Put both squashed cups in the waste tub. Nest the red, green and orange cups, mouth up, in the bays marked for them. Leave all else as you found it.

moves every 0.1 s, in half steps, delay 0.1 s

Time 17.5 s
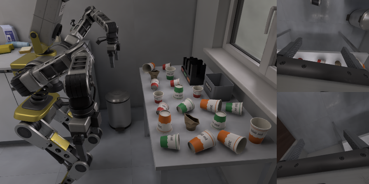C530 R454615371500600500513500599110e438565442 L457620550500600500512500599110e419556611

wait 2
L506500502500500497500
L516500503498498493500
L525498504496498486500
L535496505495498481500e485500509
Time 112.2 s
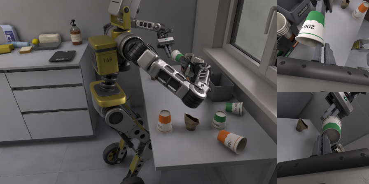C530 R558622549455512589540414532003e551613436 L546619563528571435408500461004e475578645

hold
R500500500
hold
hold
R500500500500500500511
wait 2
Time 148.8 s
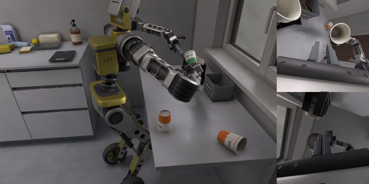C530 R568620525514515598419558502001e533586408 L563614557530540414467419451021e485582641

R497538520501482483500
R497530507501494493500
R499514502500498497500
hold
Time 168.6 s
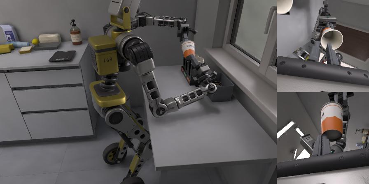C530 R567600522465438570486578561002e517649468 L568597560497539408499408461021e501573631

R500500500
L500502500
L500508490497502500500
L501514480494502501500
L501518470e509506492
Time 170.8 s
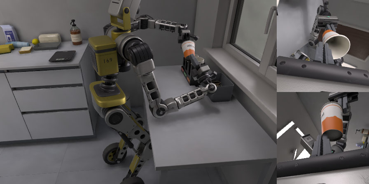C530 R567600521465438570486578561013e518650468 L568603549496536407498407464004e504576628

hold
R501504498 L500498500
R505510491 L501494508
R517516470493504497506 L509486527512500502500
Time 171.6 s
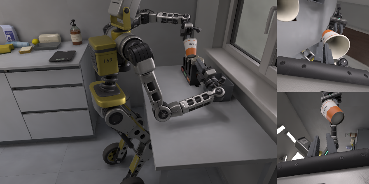C530 R574605509470457585500589545020e521647457 L574599560496560420500420440004e506566626

R552510419425542466500 L555490557578494499500
R552512419424538464500 L554494554575494499500
R552512419424534464500 L552498550572492499500
R551510418421530465500 L541504541561494498500
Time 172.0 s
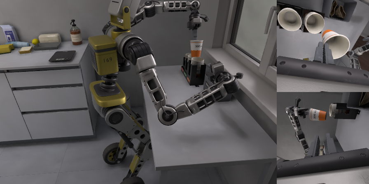C530 R587607489499522598533592479020e526631428 L587597573499595469504469405004e516550602

R550510415417526466500e519414425 L527512527541496497500
R547508412414522470500 L514514514521498499500
R549506411413518471500
R546504411415516475500 L502502501
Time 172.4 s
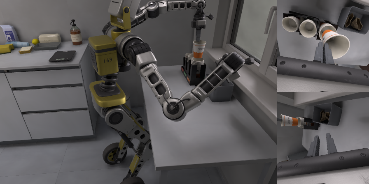C530 R598609470524573564543552426020e529611414 L591599577500599489506489401004e519550594

R542500413418514478500
R533498427431510483500
R523498449453506491500
R513498472475504496500
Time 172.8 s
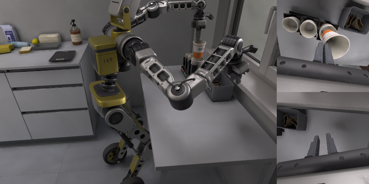C530 R605609456538590523540507409020e531595408 L591599577501599488506488401004e519550594

hold
R500502500497500500500
hold
hold
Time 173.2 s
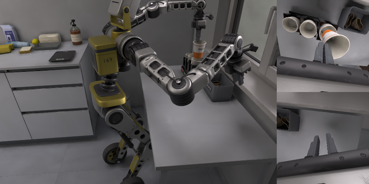C530 R606609454539591516539499408020e531588407 L591599577501599488506488401004e519550594

R500498500
hold
L500502500
L500514500
L500528500497500500500
L500540500496500499500
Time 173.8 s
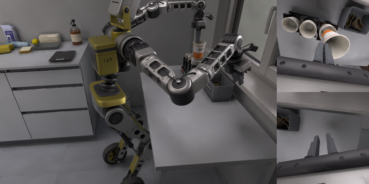C530 R606609454539591516539500408020e531588407 L591601577501599488506488401004e519551596

L500546500496500499500
L498550499
L500554497497500500500
L500552500
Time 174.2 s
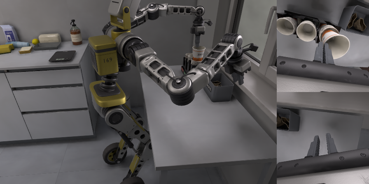C530 R606609454539591516539500408020e531588407 L591611577501599486506486401004e519555599

L500550503
L500544500e503510503
L501538498
L501524498
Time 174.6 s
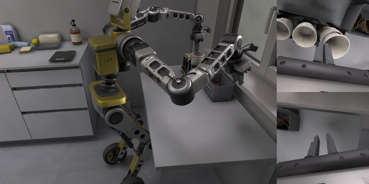C530 R606609454539591516539500408020e531588407 L591620577501599485506485401004e520558600

L500514500
L499508502
L499504502500500500510
hold
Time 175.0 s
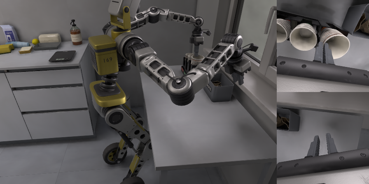C530 R606609454539591516539500408020e531588407 L591624577501599485506485401004e520559600

hold
hold
hold
hold
R500500500500500500540 L500490500
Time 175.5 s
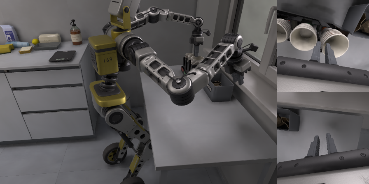C530 R606609454539591516539500408020e531588407 L591624577501599485506485401014e520559600

R500500500500500500540 L496476502501502498512
R500500500500500500540 L471456520503518497500
R500500500500500500512 L441444542504536495532
L413450564507550495500
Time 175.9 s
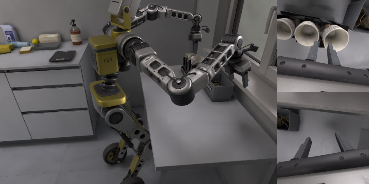C530 R606609454538591516539500408070e531588407 L587618580501599486496486401040e518555603

L396466573508562493518
L386480578508568493500
L385486580509568495506
L385492582510570498500e393490573
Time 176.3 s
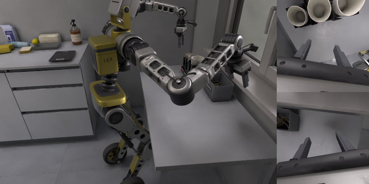C530 R606609454538591516539500408070e531588407 L564611596502600491453493412070e500545623

L387494581508570499500
L389496578508566499500
L400498571507560501500
L425500552506544502500
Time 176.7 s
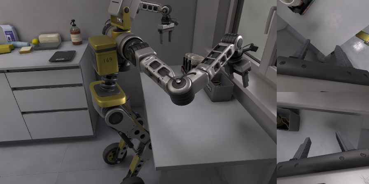C530 R606609454539591516539500408070e531588407 L538609614501600498414500449070e470547640

L454502532506528502500
L479502517503514503500
hold
hold
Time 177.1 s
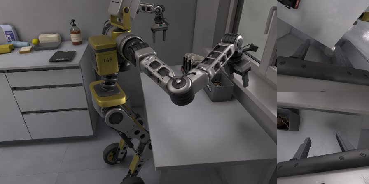C530 R606609454539591516539500408070e531588407 L532609618501600500408500461070e464550642

hold
hold
hold
hold
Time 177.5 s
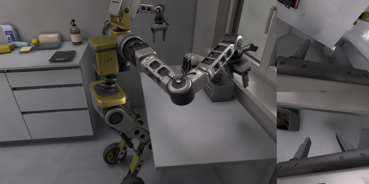C530 R606609454539591516539500408070e531588407 L532609618500600500408500461070e464550642

hold
hold
hold
hold
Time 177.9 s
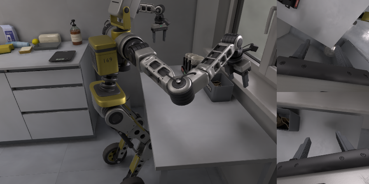C530 R606609454539591516539500408070e531588407 L532609618500600500408500461070e464550642

done
